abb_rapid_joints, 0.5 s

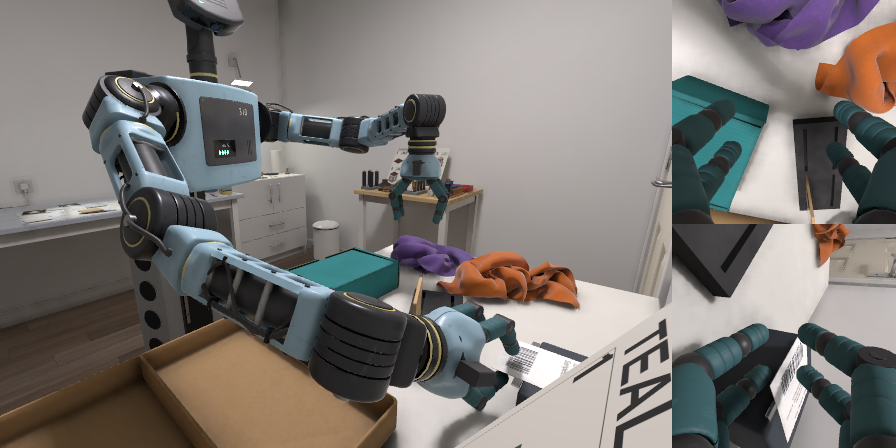R joints 44 25 -5 39 86 -69 -85, 674 -291 78, 55 72 -43, 26 34 91, 20, tips 19 -19 131, 19 18 131, -19 18 131, -19 -18 131. L joints 80 15 -73 69 75 -100 -135, 552 62 166, 0 0 -100, 99 -10 0, 70, tips 18 44 131, 19 -43 131, -19 -42 131, -19 43 131. Torso joints 692. Base. Camera 613 -671 331, -32 91 -25, 94 33 -1
T_ROB_R: MoveAbsJ [44.3,25.5,-4.5,39.5,86.0,-69.2,-84.9], vmax, fine, tool0;
T_ROB_R: g_MoveTo 20.3;
T_ROB_R: Set_thumb [18.7,-18.5,130.9];
T_ROB_R: Set_index [18.6,17.9,131.3];
T_ROB_R: Set_middle [-18.6,17.7,131.1];
T_ROB_R: Set_ring [-18.6,-18.4,131.3];
T_ROB_L: MoveAbsJ [80.2,14.8,-72.7,68.9,75.5,-100.1,-134.5], vmax, fine, tool0;
T_ROB_L: g_MoveTo 70.0;
T_ROB_L: Set_thumb [18.1,43.6,131.0];
T_ROB_L: Set_index [18.6,-42.7,131.4];
T_ROB_L: Set_middle [-18.6,-42.4,131.1];
T_ROB_L: Set_ring [-18.6,42.7,131.4];
Set_torso [691.7];
Set_base [0.0,0.0,0.0];

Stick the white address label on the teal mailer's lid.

T_ROB_R: MoveAbsJ [44.2,25.5,-4.5,39.8,85.9,-69.1,-84.6], vmax, fine, tool0;
T_ROB_R: g_MoveTo 2.2;
T_ROB_R: Set_thumb [18.7,-8.8,130.9];
T_ROB_R: Set_index [18.6,9.1,131.2];
T_ROB_R: Set_middle [-18.6,8.0,131.1];
T_ROB_R: Set_ring [-18.6,-9.5,131.2];
T_ROB_L: g_MoveTo 70.3;
T_ROB_L: Set_thumb [18.0,44.3,130.9];
T_ROB_L: Set_index [18.6,-43.0,131.4];
T_ROB_L: Set_middle [-18.6,-42.8,131.1];
T_ROB_L: Set_ring [-18.6,43.0,131.4];
Set_base [-0.1,0.2,0.0];
